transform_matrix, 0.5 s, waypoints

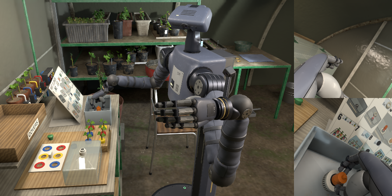R 476 -425 72, -1 -1 -100, 93 -38 -1, 30, tips 14 24 124, 24 69 125, 6 69 126, -10 41 58, -22 41 51. L 360 487 530, 86 -49 -13, -50 -79 -36, 96, tips 15 12 123, 21 -106 124, 4 -106 125, -13 -107 122, -28 -104 102. Base. Camera 564 1028 828, -25 -87 -43, -96 27 0
right matrix: 0.376 0.926 -0.012 0.476 0.927 -0.376 -0.007 -0.425 -0.011 -0.008 -1.000 0.072; gripper: 0.030; thumb: 0.014 0.024 0.124; index: 0.024 0.069 0.125; middle: 0.006 0.069 0.126; ring: -0.010 0.041 0.058; little: -0.022 0.041 0.051
left matrix: -0.072 -0.501 0.862 0.360 -0.379 -0.786 -0.488 0.487 0.922 -0.362 -0.134 0.530; gripper: 0.096; thumb: 0.015 0.012 0.123; index: 0.021 -0.106 0.124; middle: 0.004 -0.106 0.125; ring: -0.013 -0.107 0.122; little: -0.028 -0.104 0.102
base: 0.000 0.000 0.000

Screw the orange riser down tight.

right matrix: -0.555 0.832 -0.004 0.476 0.832 0.555 -0.002 -0.426 0.000 -0.004 -1.000 0.073; gripper: 0.031; ring: -0.010 0.040 0.065; little: -0.021 0.039 0.058
left matrix: -0.071 -0.501 0.862 0.360 -0.380 -0.786 -0.488 0.486 0.922 -0.362 -0.134 0.530
base: 0.000 0.000 0.001
